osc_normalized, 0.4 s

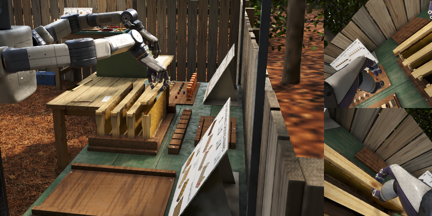R 642 114 179, 0 -3 -100, 99 -10 0, 22, tips 16 28 124, 23 65 125, 6 65 125, -10 43 56, -21 38 53. L 574 454 244, 0 1 -100, -99 10 0, 21, tips 15 -29 125, 24 -65 125, 7 -65 125, -10 -40 65, -21 -39 60. Base. Camera 779 -1493 603, -7 95 -30, 100 7 0

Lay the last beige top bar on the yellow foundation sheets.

[-0.003, 0.005, -0.122, 0.016, -0.023, 0.031, 0.86, 0.000, 0.000, 0.000, 0.000, 0.000, 0.000, 0.000, 0.000, 0.000, 0.000, 0.000, 0.000, 0.000, 0.000, 0.000, 0.000, 0.000, 0.000, 0.000, 0.000, 0.000, 0.56, 0.000, 0.000, 0.000, 0.000, 0.000, 0.000, 0.000, 0.000, 0.000, 0.000, 0.000, 0.000, 0.000, 0.000, 0.000, 0.000, 0.000, 0.000]
